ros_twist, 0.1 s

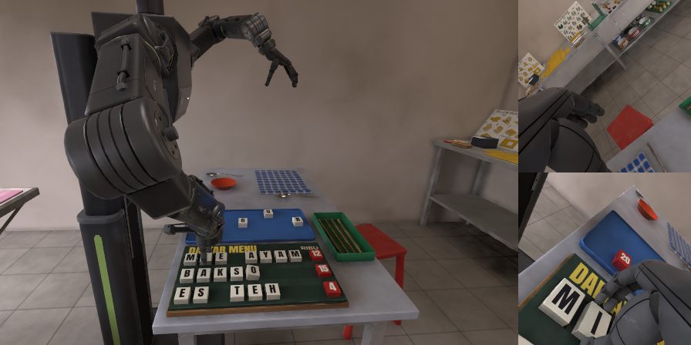R 180 -173 39, 0 1 -100, 3 100 1, 36, tips 13 14 105, 20 62 106, 6 62 106, -9 35 47, -18 35 43. L 429 202 470, 0 0 -100, -100 0 0, 81, tips 13 10 103, 18 -89 104, 3 -90 105, -11 -90 102, -24 -88 86. Base. Camera 241 -796 482, 11 94 -32, 99 -11 3

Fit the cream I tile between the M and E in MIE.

right_twist: {linear: {x: 0.033, y: -0.143, z: 0.129}, angular: {x: 0.00, y: 0.01, z: -0.35}}
right_gripper: {position: 0.048}
right_thumb: {thumb_x: 0.000, thumb_y: -0.051, thumb_z: 0.000}
right_index: {index_x: 0.000, index_y: 0.067, index_z: 0.000}
right_middle: {middle_x: 0.000, middle_y: 0.067, middle_z: 0.000}
right_ring: {ring_x: 0.002, ring_y: -0.002, ring_z: 0.022}
right_little: {little_x: -0.005, little_y: -0.001, little_z: 0.024}
left_twist: {linear: {x: 0.000, y: 0.000, z: 0.000}, angular: {x: 0.00, y: 0.00, z: 0.00}}
left_gripper: {position: 0.081}
left_thumb: {thumb_x: 0.000, thumb_y: 0.000, thumb_z: 0.000}
left_index: {index_x: 0.000, index_y: 0.000, index_z: 0.000}
left_middle: {middle_x: 0.000, middle_y: 0.000, middle_z: 0.000}
left_ring: {ring_x: 0.000, ring_y: 0.000, ring_z: 0.000}
left_little: {little_x: 0.000, little_y: 0.000, little_z: 0.000}
cmd_vel: {linear: {x: 0.000, y: 0.000}, angular: {z: 0.00}}
